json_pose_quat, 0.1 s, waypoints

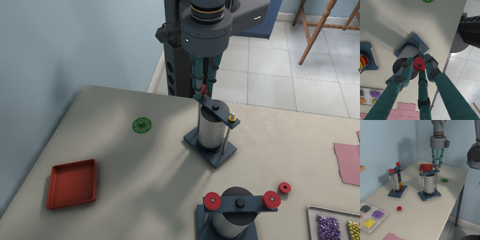R 342 -277 226, 0 0 -100, -99 -14 0, 29. Base. Camera 668 -539 657, -50 30 -81, 54 84 -2
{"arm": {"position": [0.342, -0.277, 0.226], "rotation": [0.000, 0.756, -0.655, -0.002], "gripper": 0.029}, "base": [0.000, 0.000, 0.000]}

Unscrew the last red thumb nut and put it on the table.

{"arm": {"position": [0.343, -0.278, 0.228], "rotation": [0.005, 0.839, -0.544, -0.003], "gripper": 0.020}, "base": [0.000, 0.000, 0.001]}
